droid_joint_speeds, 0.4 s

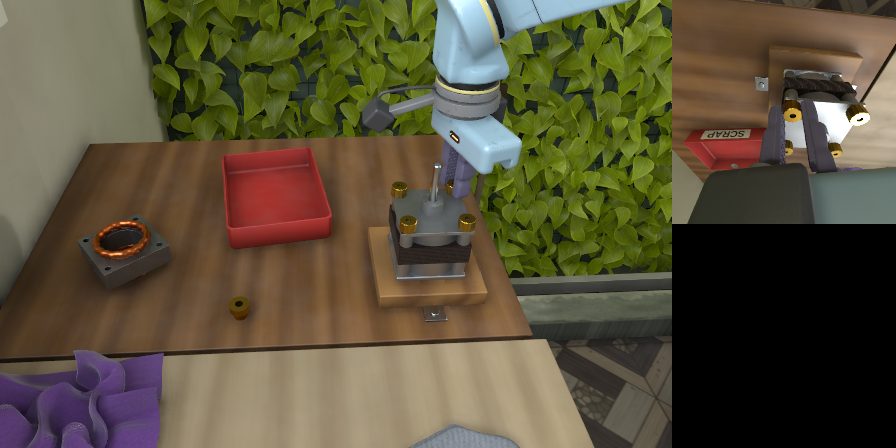R joints 2 33 -51 100 9 72 79, 453 -299 107, 0 0 -100, -30 95 0, 15. Torso joints 366. Camera 618 215 463, -5 -77 -63, -100 6 1

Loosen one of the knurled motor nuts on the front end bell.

[0.37, -0.19, 0.65, 0.00, -0.35, -0.18, -1.77, 1.00, 0.000]
